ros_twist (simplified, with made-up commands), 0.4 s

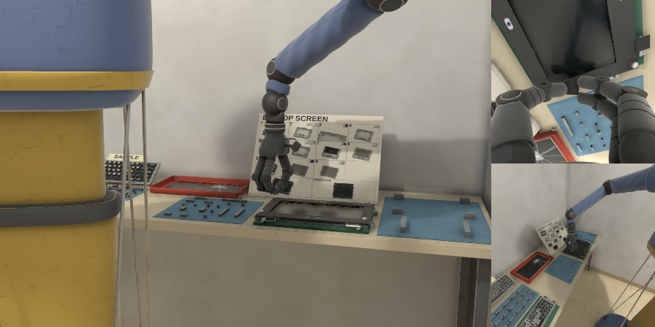R 553 -560 51, -1 0 -100, -69 73 1, 16, tips 0 -21 159, 15 16 160, -15 18 160. Base. Camera -1107 -268 442, 98 -12 -18, -12 -99 0

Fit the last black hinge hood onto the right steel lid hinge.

twist: {linear: {x: -0.140, y: -0.101, z: 0.001}, angular: {x: -0.01, y: 0.04, z: -0.71}}
gripper: {position: 0.001}
thumb: {thumb_x: 0.000, thumb_y: 0.000, thumb_z: 0.000}
index: {index_x: 0.000, index_y: 0.000, index_z: 0.000}
middle: {middle_x: 0.000, middle_y: 0.000, middle_z: 0.000}
cmd_vel: {linear: {x: 0.000, y: 0.000}, angular: {z: 0.000}}
